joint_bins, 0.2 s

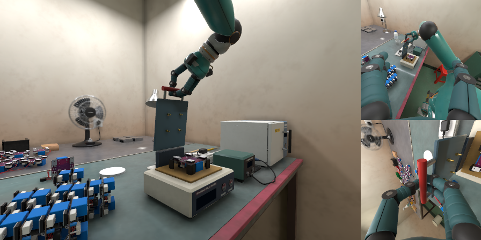R joints 149 24 119 102 105 82 -98, 574 -450 1105, 75 19 -63, -65 0 -76, 0, tips 0 -6 142, 12 7 144, -12 11 145. L joints 106 51 3 127 -77 84 -45, 295 30 1346, 24 -93 -29, -94 -29 15, 126, tips 0 75 145, 12 -74 147, -12 -74 147. Torso joints 421. Camera 165 -65 1024, 70 -72 -3, -72 -70 0

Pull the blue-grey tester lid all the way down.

133 129 123 154 127 138 104 0 128 126 130 128 129 129 128 128 128 128 128 128 128 128 128 128 255 128 128 128 128 128 128 128 128 128 128
